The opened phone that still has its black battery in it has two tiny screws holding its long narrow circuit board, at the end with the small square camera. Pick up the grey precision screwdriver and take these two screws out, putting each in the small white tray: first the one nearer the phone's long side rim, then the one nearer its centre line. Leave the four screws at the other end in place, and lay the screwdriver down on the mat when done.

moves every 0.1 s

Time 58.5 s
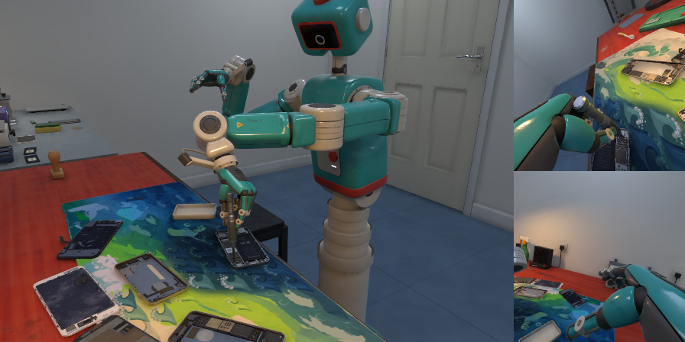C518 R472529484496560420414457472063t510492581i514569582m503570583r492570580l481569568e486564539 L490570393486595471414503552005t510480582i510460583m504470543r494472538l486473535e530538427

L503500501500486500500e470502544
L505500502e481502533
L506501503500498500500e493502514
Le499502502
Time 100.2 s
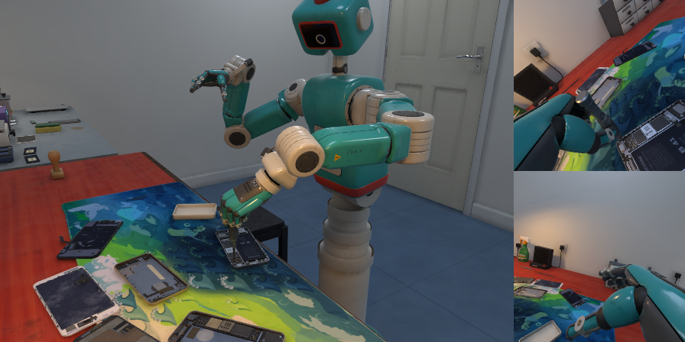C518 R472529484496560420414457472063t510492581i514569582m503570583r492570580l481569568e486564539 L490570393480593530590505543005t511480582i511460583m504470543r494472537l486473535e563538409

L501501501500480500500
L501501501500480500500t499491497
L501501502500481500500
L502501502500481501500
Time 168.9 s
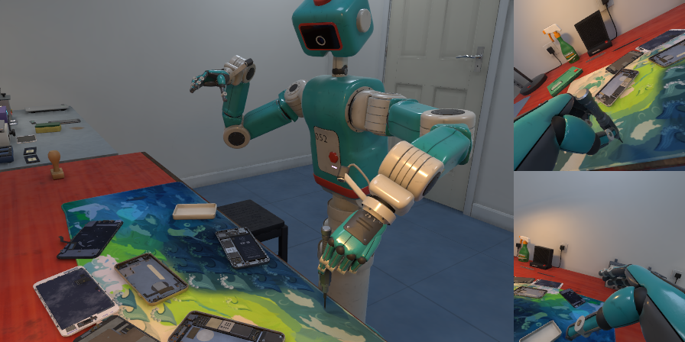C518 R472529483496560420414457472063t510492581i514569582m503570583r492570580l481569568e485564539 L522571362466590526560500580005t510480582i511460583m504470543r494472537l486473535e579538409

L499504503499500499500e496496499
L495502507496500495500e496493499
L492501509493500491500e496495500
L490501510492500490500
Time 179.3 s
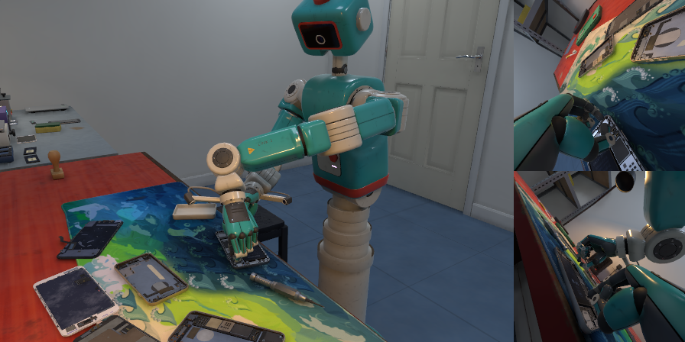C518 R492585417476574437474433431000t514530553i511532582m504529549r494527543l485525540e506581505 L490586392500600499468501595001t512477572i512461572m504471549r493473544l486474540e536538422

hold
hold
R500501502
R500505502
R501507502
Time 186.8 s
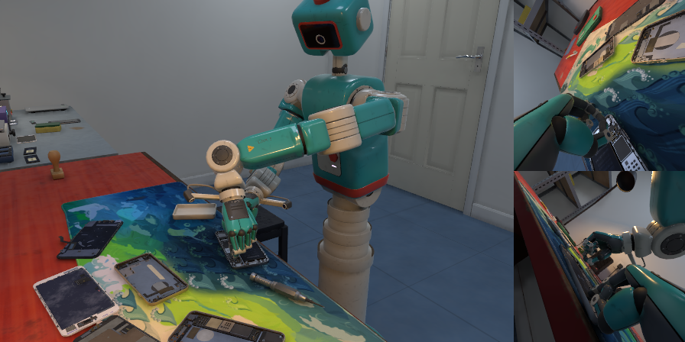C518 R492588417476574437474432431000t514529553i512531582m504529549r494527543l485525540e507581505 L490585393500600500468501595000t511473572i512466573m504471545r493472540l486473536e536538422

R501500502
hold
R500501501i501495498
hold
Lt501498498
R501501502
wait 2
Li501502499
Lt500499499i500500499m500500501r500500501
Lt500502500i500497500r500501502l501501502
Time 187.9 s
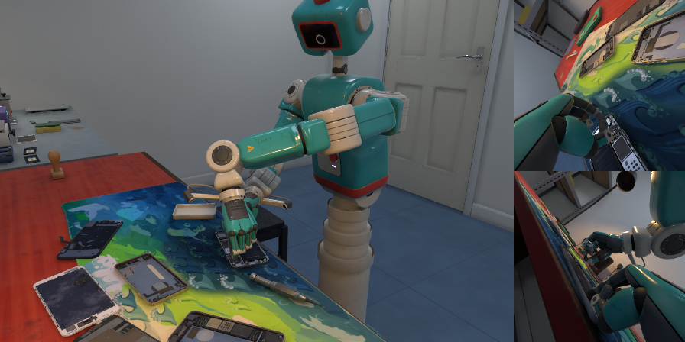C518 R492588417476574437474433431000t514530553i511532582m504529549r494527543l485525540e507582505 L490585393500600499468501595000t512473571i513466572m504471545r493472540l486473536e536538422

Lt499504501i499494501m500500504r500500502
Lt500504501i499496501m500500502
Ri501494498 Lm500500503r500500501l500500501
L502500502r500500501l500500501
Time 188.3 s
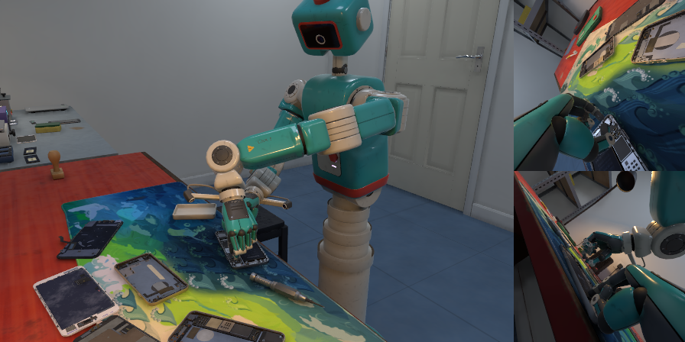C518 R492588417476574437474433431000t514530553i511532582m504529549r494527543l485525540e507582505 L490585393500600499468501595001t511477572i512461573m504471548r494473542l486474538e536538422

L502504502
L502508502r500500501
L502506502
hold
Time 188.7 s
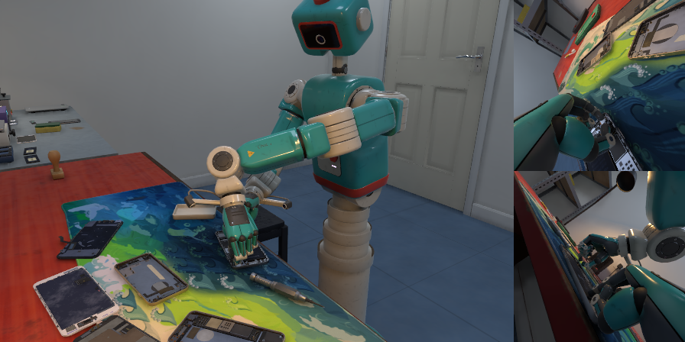C518 R492588417476574437474433431000t514530553i512532582m504529549r494527543l485525540e507582505 L490588393501600499468501595001t511478572i512461573m504471549r494473543l486474539e535540422

Lr500501501
hold
Ri500495498
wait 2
Ri501494498 L501500502
L501501502
L501502502
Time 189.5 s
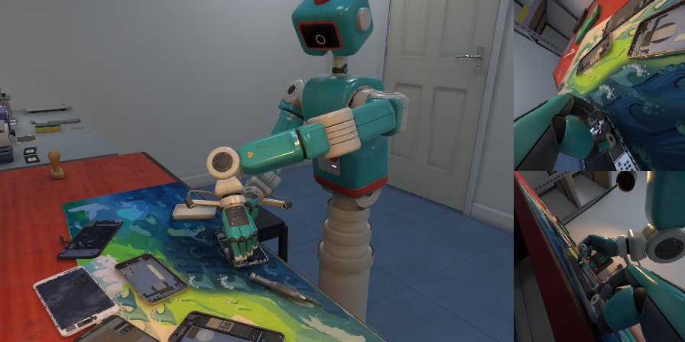C518 R492588417476574437474432431000t514530553i511531582m504529549r494527543l485525540e507582505 L490589393500600499468501595001t512478572i512461573m504471549r494474544l486474539e535540422

Ri500496498 L502503501
L502503501
Ri500495498
Ri501495498 Li500499500
hold
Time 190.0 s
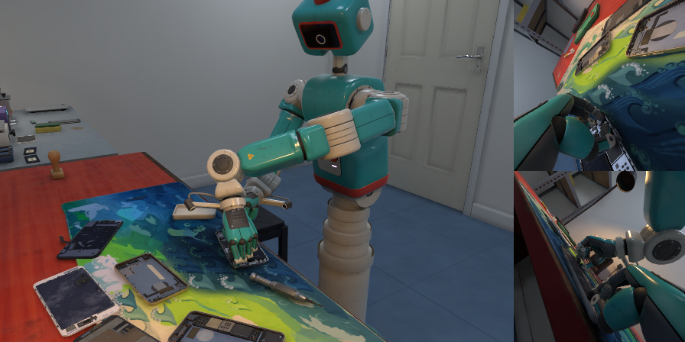C518 R492588417476574437474432431000t514529553i511531582m504529549r494527543l485525540e507581505 L490589393500600499468501595001t512478572i512462573m504471549r494474544l486474539e535541422

hold
Li500498501
hold
hold
Li499498502
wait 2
L502501502t500495500i501504501
hold
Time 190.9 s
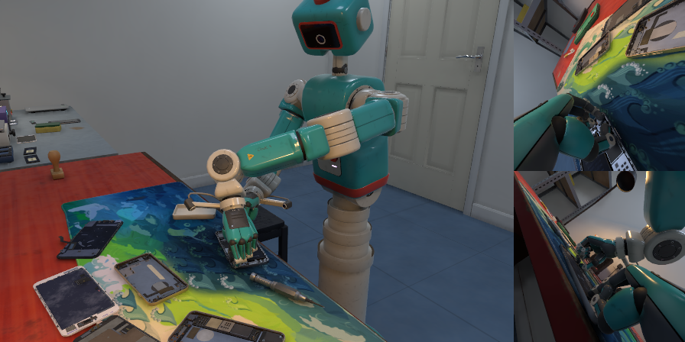C518 R492588417476574437474432431000t514529553i511531582m504529549r494527543l485525540e507581505 L490589393500600499468501595000t512477572i512462573m504471549r494474544l486474539e535541422

Ri500495497 L502500502i501504500
Ri500496498 Lt500496500i500504500
Ri500496498 Lt500500499i500501499
Lt500496497i500504497m500500499r500500498l500500499
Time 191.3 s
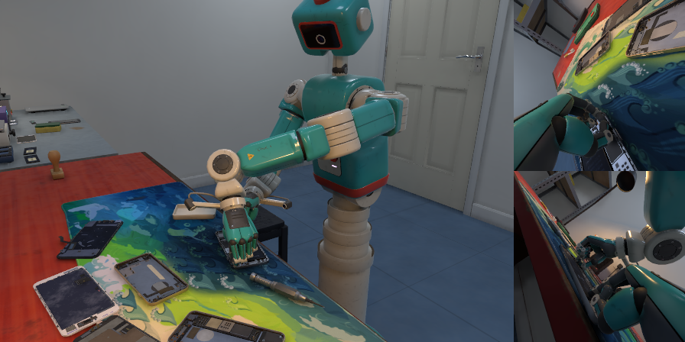C518 R492588417476574437474432431000t514529553i511531582m504529549r494527543l485525540e507581505 L490589393500600499468501595000t511473573i512465573m504471549r494474544l486474539e535540422

Ri500497498 Lt501496497i501505497m500500498l500500498
Ri500497498
Ri500497498 L501500502m500500498r500500498
Ri500498498 Lm500500498l501500498
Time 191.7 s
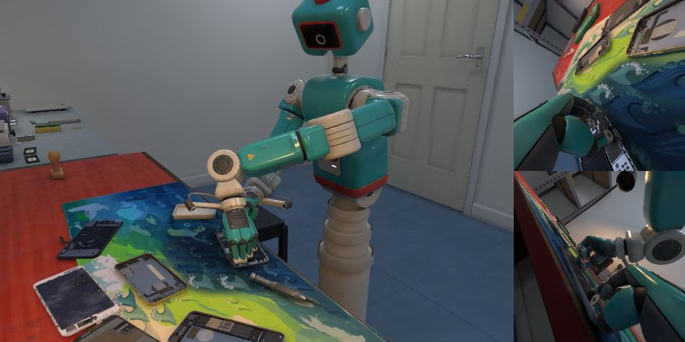C518 R492588417476574437474432431000t514529553i511531582m504529549r494527543l485525540e507581505 L490589393500600499468501595000t512473572i513465572m504471547r494474542l486474537e535541422

Lm500500498r500500498
Ri500498499 Lm500500498r500500498
R500500501i499499499
hold
R500501501 Lm500500498r500499499l500499499
Ri499500499
Ri499500499 L501499502
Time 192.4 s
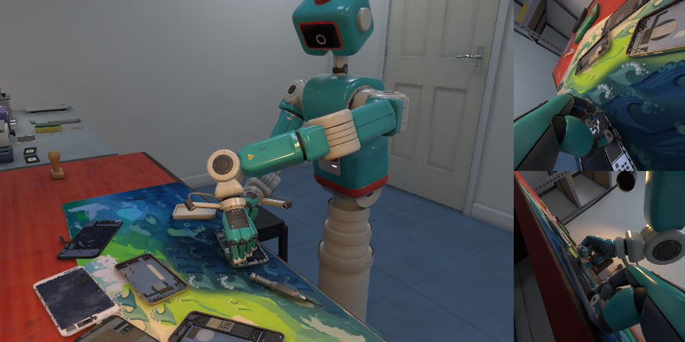C518 R492588417476574437474433431000t514529553i511532582m504529549r494527543l485525540e507581505 L490589393500600499468501595000t512473572i513465572m504471543r494473539l486473535e535541422

Ri499501499
hold
Ri499501500 L502498502
Ri499502500
hold
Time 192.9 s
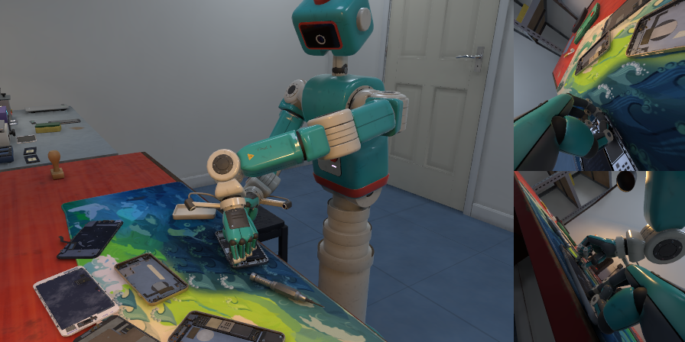C518 R492588417476574437474433431000t514529553i511532582m504529549r494527543l485525540e507581505 L490589393500600500468501595000t512473572i513466573m504471543r494473539l486473535e535540422

Ri498502500
Ri498503500
Ri498503500 L501498502
Ri498503500
Ri498503500
Ri498503500
Ri498503500
Ri498503500
Ri498503500
Ri498504500
Ri498504500
R501501501i498504500
L502498502
hold
R500501501i498503500 L501497501
Ri498503500
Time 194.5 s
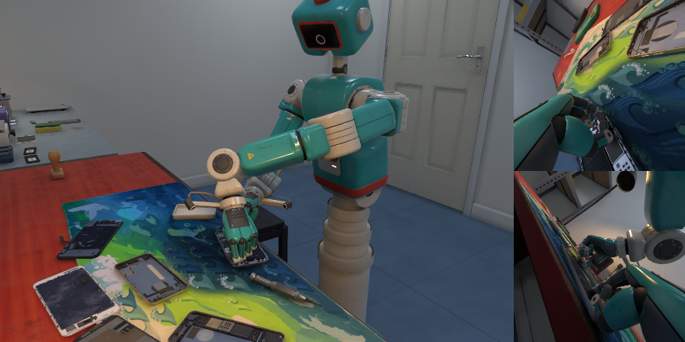C518 R492588417476574437474433431000t514530553i511534583m504529549r494527543l485525540e507582505 L490589392501600500468501595000t512473572i513466573m504471543r494473539l486473535e535540422

hold
L502499502
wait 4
Ri499502500
Ri499502500 L501498501
Ri499502500
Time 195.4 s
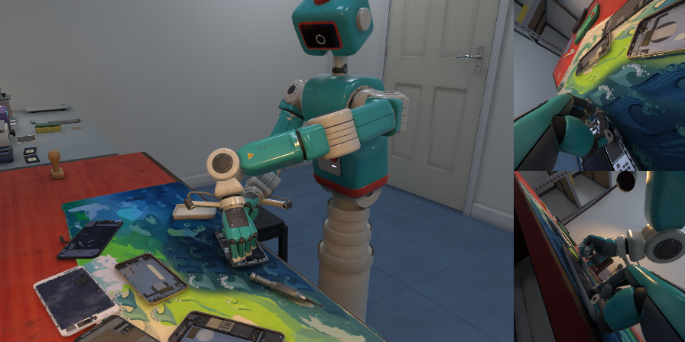C518 R492588417476574437474433431000t514530553i511534583m504529549r494527543l485525540e507582505 L490589392501600500468501595000t512473572i513466573m504471543r494473539l486473535e535540422

Ri499502500
Ri499501500
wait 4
L502500501
hold
L502500502t500495497m500499500r500499499
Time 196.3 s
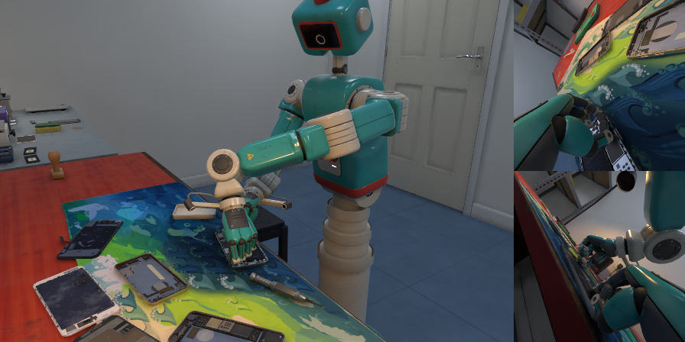C518 R492588417476574437474433431000t514530553i511534583m504529549r494527543l485525540e507582505 L490589392500600499468501595000t512473572i513466573m504471543r494473539l486473535e535541422

hold
hold
Ri499501499
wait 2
Li500505497
Lm500501501r499500501
Ll500500501
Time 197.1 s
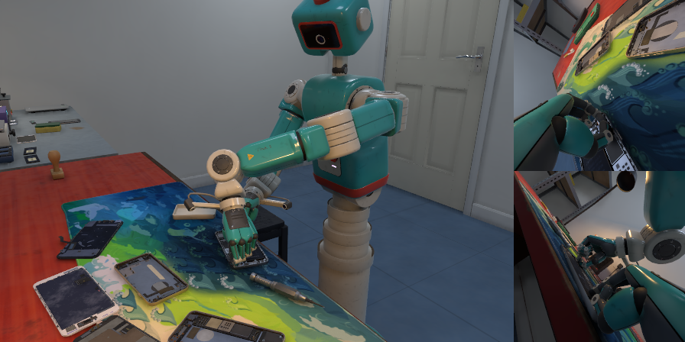C518 R492588417476574437474433431000t514530553i511534583m504529549r494527543l485525540e507582505 L490589392500600499468501595000t511473572i512466573m504471543r493472539l486473535e535541422

hold
Lm500500501
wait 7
Lt500497499i500502499
Lt499500500i500501500
Lt500502500i500498500
Lt500503500i500497500
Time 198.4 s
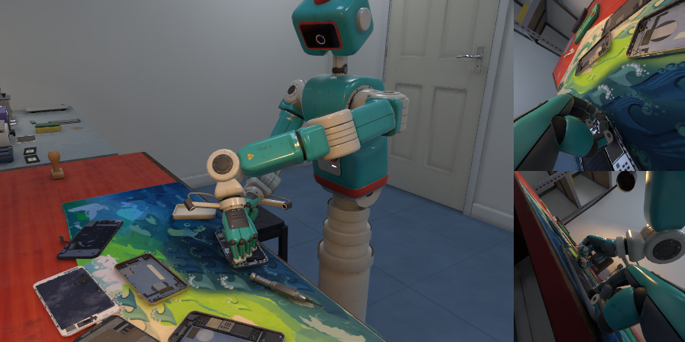C518 R492588417476574437474433431000t514530553i511534583m504529549r494527543l485525540e507582505 L490589392500600500468501595000t511474572i512465573m504471544r493472539l486473536e535541422

Lt500502500
Lm500500502r500500501l500500501
Li499499500m500500503r500500502
Lt500501500m500500504
Lr500502502l500500501
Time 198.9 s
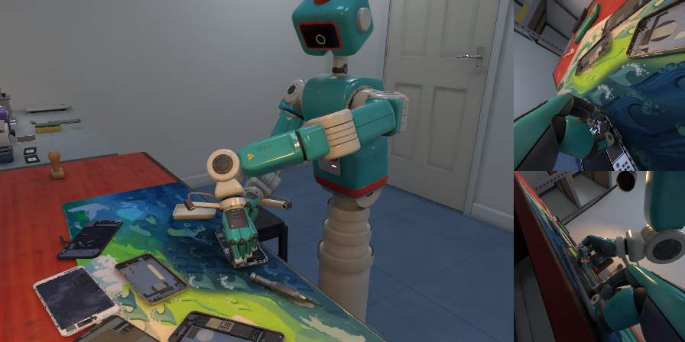C518 R492588417476574437474433431000t514530553i511534583m504529549r494527543l485525540e507582505 L490589392500600499468501595000t511476572i512462573m504471547r493472541l486473536e535541422

Lr500501502l500500501
hold
Ll500500501
L502499501500502500500
L502499501500512500500
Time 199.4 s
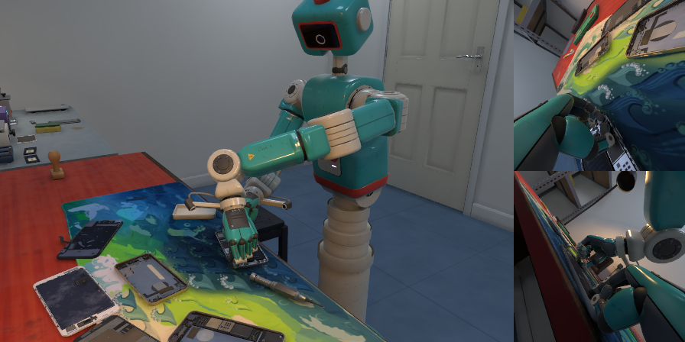C518 R492588417476574437474433431000t514530553i511534583m504529549r494527543l485525540e507582505 L490589392501600500471501596000t511476572i512462573m504471548r493473542l485473538e535541422

L501499501500523500500
L501499501500529500500
L501499502500531500500
L501500502500531500500i500499500
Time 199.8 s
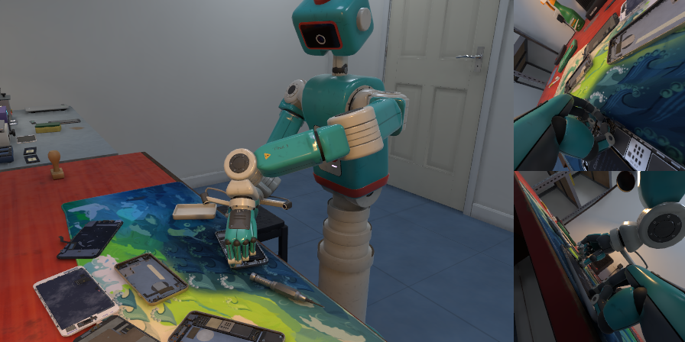C518 R492588417476574437474433431000t514530553i511534583m504529549r494527543l485525540e507582505 L490589392500600499513501599000t511477572i512462573m504471548r493473542l485473538e543539416

L501500502500531500500
L501499501500532500500i500499501
L501499501500532500500
Ri499500499 L500499501500531500500
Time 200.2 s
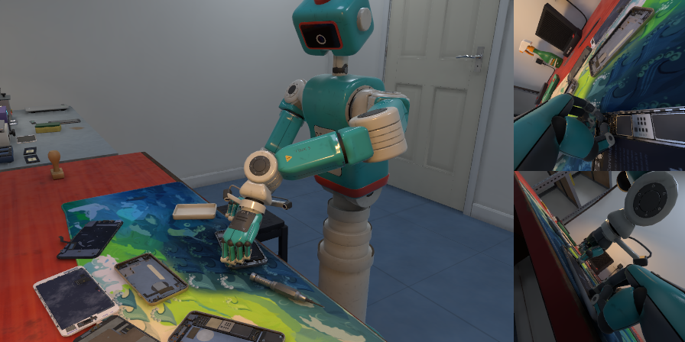C518 R492588417476574437474433431000t514530553i511534583m504529549r494527543l485525540e507581505 L491589392500600499556501583000t511477572i512462573m504471548r493473542l485473538e552538412

L500500502500521500500
L500500502500509500500
hold
hold
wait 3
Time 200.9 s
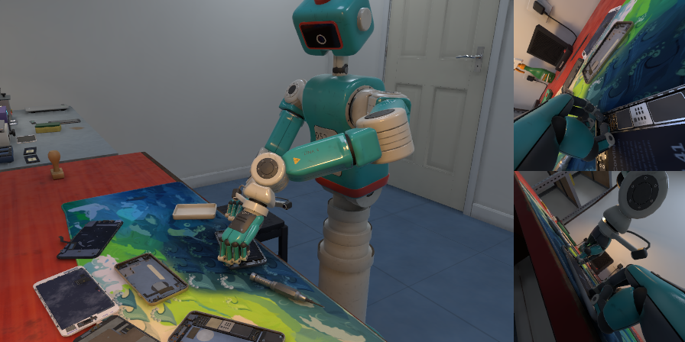C518 R492588417476574437474433431000t514530553i511534583m504529549r494527543l485525540e507581505 L490589392500600499566501575000t511477572i512462573m504471548r493473542l485473538e554539411

Ri500500499 L500499502t500495500i500505500m500500501r500500501l501501501
hold
hold
L501500501t500499500i500502499
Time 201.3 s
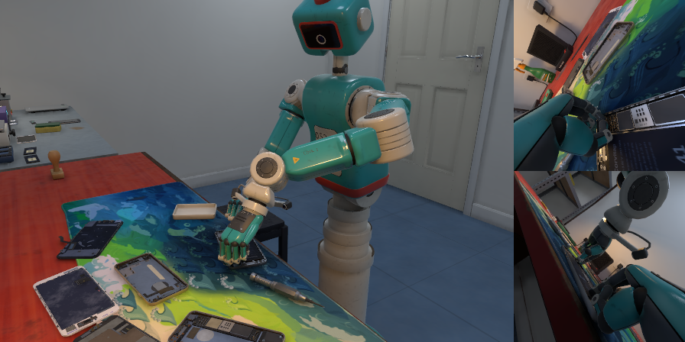C518 R492588417476574437474433431000t514530553i511534583m504529549r494527543l485525540e507581505 L490589392500600499566501575000t511472572i512463574m504471549r493473543l486474539e554538411

Lt500497498i501506497m500500499
Lt501494496i502509495m500500498r500500498l500500498
L501499501t501493495i502510494
Lm500500498
Lm500500498r500500498l501500498
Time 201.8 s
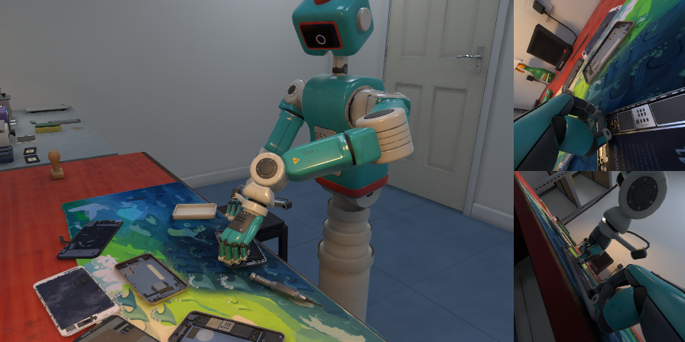C518 R492588417476574437474433431000t514530553i511534583m504529549r494527543l485525540e507582505 L490589392500600500566500575000t511471571i512465573m505471547r493473542l486474537e554538411

Lm500500498
Lm500500498r500500498
Lm500500498r500500498l500500498
Lm500500498
Lm500500498r500500498
Lm500500498l500499499
Ri499501499 Lr500499499
L501497502t501495497m500499499
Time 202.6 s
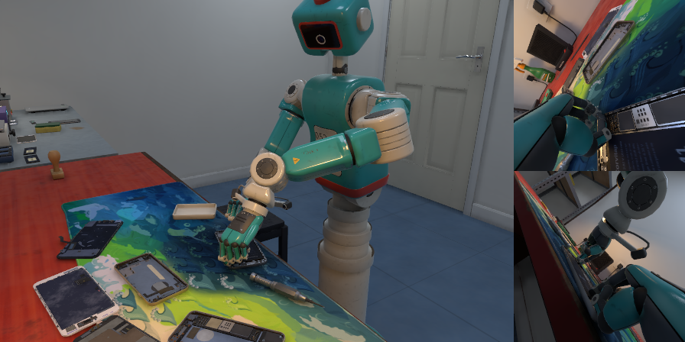C518 R492588417476574437474433431000t514530553i511534583m504529549r494527543l485525540e507582505 L490589392500600500566500575000t511471571i512465573m505471542r493473538l486473534e554538411

L501493502i501508495m500499499l500499500
L501489501t501496498r500499499
L501488501i501507496
Ri500500499 L501490502
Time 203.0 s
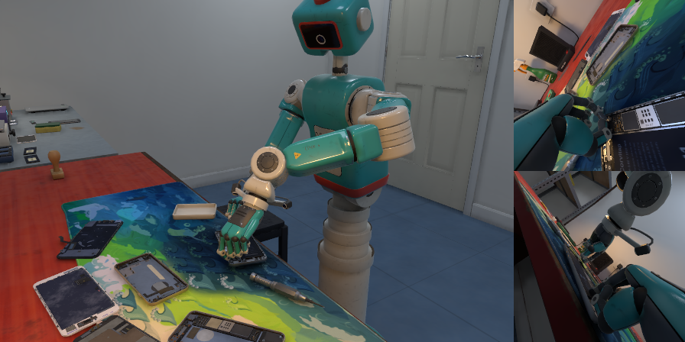C518 R492588417476574437474433431000t514530553i511534583m504529549r494527543l485525540e507582505 L490586392500600499566500575000t511471571i514466573m505470541r493472537l486472534e555537411

R500500501 L501494502
L501497501t501498499i499503498m500500501r500500501
Lm500501502l500501501
R501501501 Lt500499499r500501502l500501502
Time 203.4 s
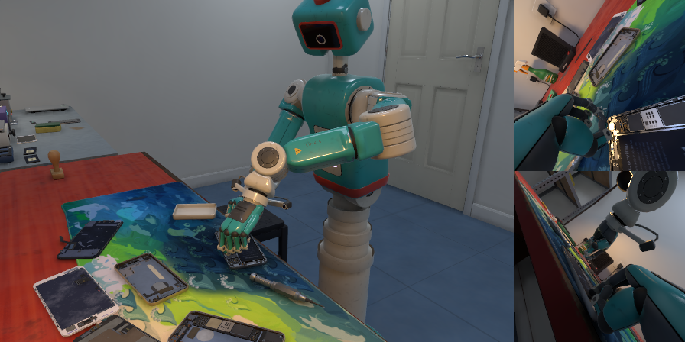C518 R492588417476574437474433431000t514530553i511534583m504529549r494527543l485525540e507581505 L490584392500600500566500575000t511472572i513466573m505470542r493472538l486473534e555537411

Li500503498m500501502
hold
Lm500500501r500500501l501500501
Ri500500499
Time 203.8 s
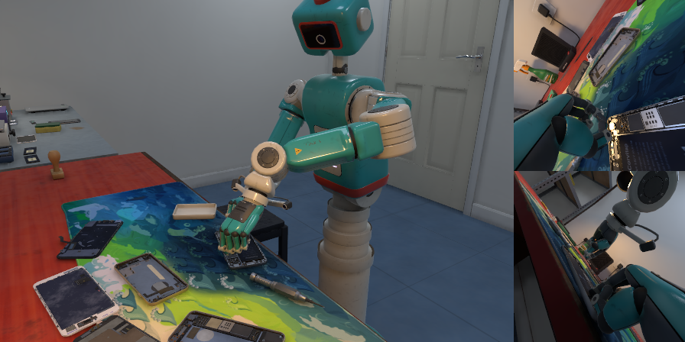C518 R492588417476574437474433431000t514530553i511534583m504529549r494527543l485525540e507582505 L490584392500600499566500575000t511472571i513466573m505471544r493473539l486473536e555537411

Rt500499500 Lm500500501
hold
Li500502499
L500500501
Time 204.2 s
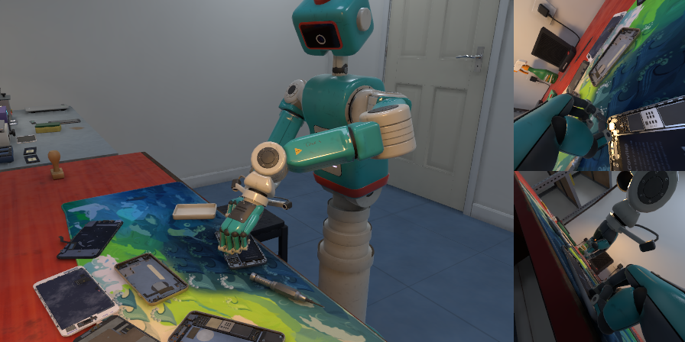C518 R492588417476574437474433431000t514529553i511534583m504529549r494527543l485525540e507582505 L490584392500600499566500575000t511472571i513466573m505471545r494473540l486473536e555537411

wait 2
Ri500500499
hold
Ri500500499
Ri500500499 L500499503500494500500t500499500i500501499m500500501r500500501
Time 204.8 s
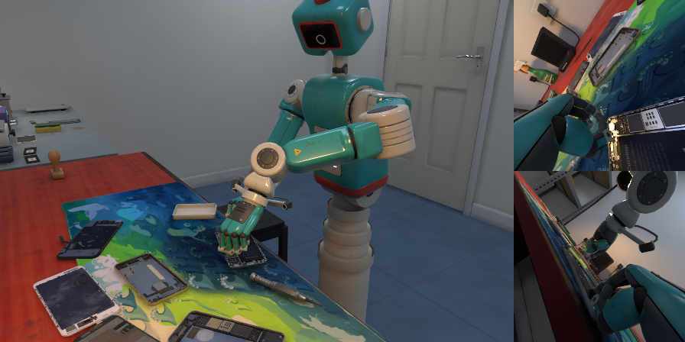C518 R492588417476574437474433431000t514529553i511534583m504529549r494527543l485525540e507582505 L490585392500600500566500576000t511472571i512466573m505471545r494473540l486473536e555537411

Ri500500499 L501500504500486500500t500503500i500497499m500500502l500501502
Ri500500499 L501501505500481500500t500505501i499495500r500500501
Ri500500499 L501502505500480500500t500505500i499495500r500500501
Rt499500501i500500499 L501503505500480500500m500500502r500500501l500500501
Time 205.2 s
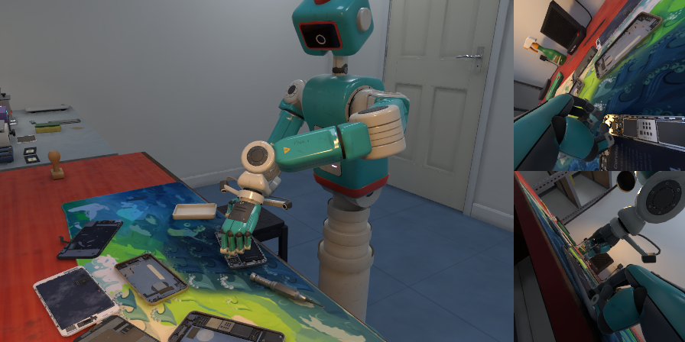C518 R492588417476574437474433431000t514529553i511534583m504529549r494527543l485525540e507582505 L490586393500600500543500590001t511477572i512461573m505471547r494473541l486474538e552537412

Ri500500499 L502504504500481500500i500499500r500500501l500500501
Ri500500499 L502504504500481500500r500500501
Ri500500499 L501504505500481500500t500500501r500500501l500500501
Ri500500499 L501503504500487500500r500500501
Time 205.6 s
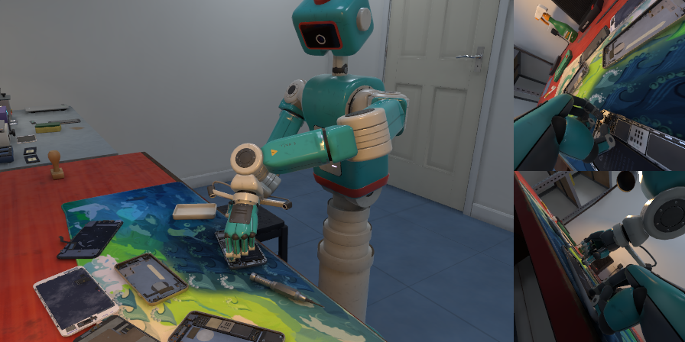C518 R492588417476574437474433431000t513529554i511534583m504529549r494527543l485525540e507582505 L490588394500600500517500598002t511478572i512460573m505471548r494473542l486474539e547539414

Ri500500499 L501501503
Rt501500500i500500499
Ri500500499 L501499501499500500500r500501501
Ri500500499
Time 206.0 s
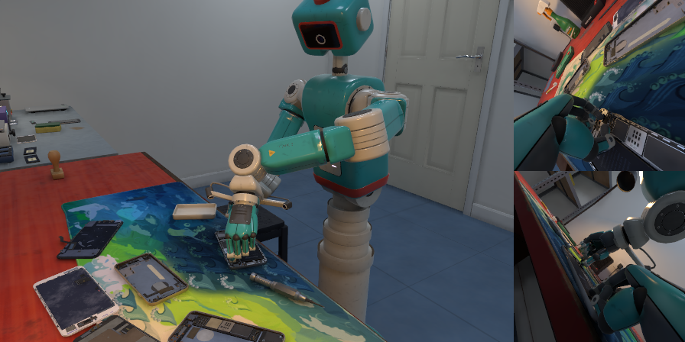C518 R492588417476574437474433431000t514530553i511534583m504529549r494527543l485525540e507582505 L491588394500600500515500599002t511478572i512460573m505471548r494473543l486474539e546539415

Rt500499500i500500499 L501499502500500500500
Ri500500499
Ri500500499
Ri500500499
Ri500500499
Ri500500499
Ri500500499 L501500501
Ri500500499 L501502501
Ri500500499 L501503501
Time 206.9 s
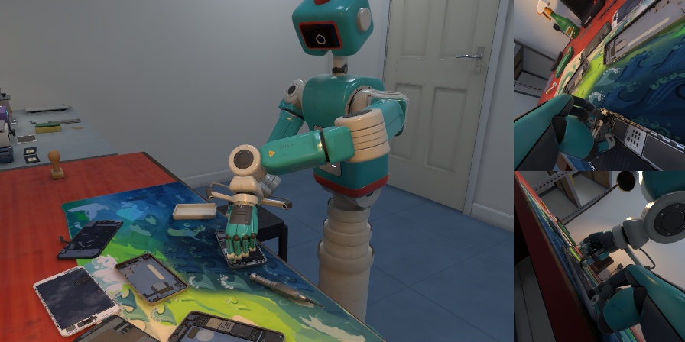C518 R492588417476574437474433431000t514529553i511534583m504529549r494527543l485525540e507582505 L491588394500600500515500599002t511478572i512460573m505471548r494474544l486474539e546539415

Ri500500499 L501503501
Ri500500499 L501503501
Ri500500499 L501502501
R500501501i500500499 Lt501500500
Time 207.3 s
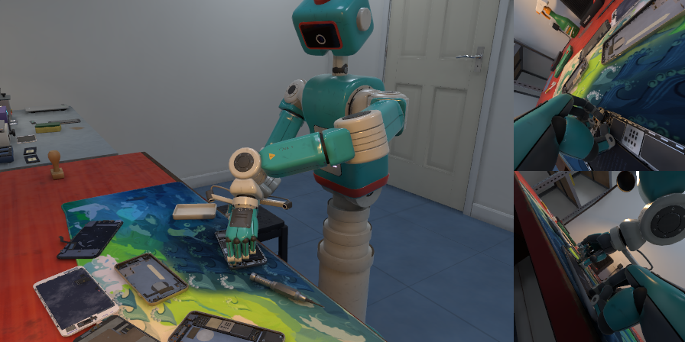C518 R492588417476574437474433431000t514529553i511534583m504529549r494527543l485525540e507582505 L491589394500600500515500599002t511477572i512460573m505471548r494474544l486474539e546540415

Ri500500499 L500501501
Ri500500499
Ri500500499 L501500501
Ri500500499 Lt501500501
Ri500500499
Ri500500499
Ri500500499
Ri500500499
Ri500500499
Ri500500499
Ri500500499 Lt500497501i500503501
Ri500500499 Lt500496500i500504500
Ri500500499 Li500505500
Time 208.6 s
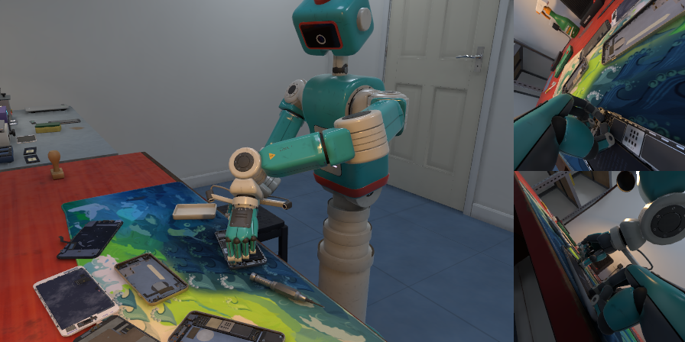C518 R492588417476574437474433431000t514529553i511534583m504529549r494527543l485525540e507581505 L491589394500600500515500599000t511476572i512463573m505471548r494474544l486474539e546540415

Ri500500499 Lt500496500i501505500
Ri500500499 Lt500497500i500504500
Rt500500501i500500499 Lt500497500
Ri500500499 Lt500500499i500501499
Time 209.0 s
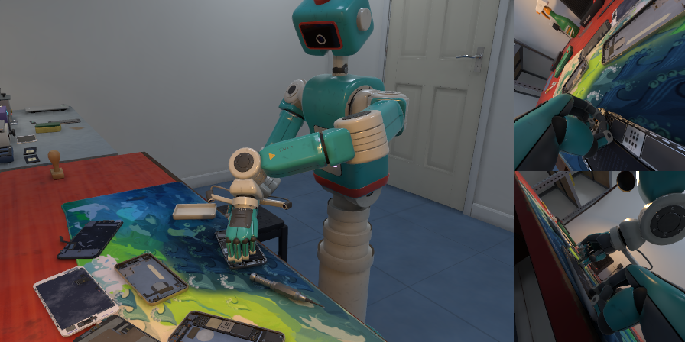C518 R492588417476574437474433431000t514529553i511534583m504529549r494527543l485525540e507581505 L491589394500600500515500599000t511473573i512466573m505471548r494474544l486474539e546540415

Ri500500499 Lt501496497i501504497m500500499r500500499l500500499
Li501505497m500500498r500500498l501500498
Lt501495497i501506497
Lm500500498r500500498
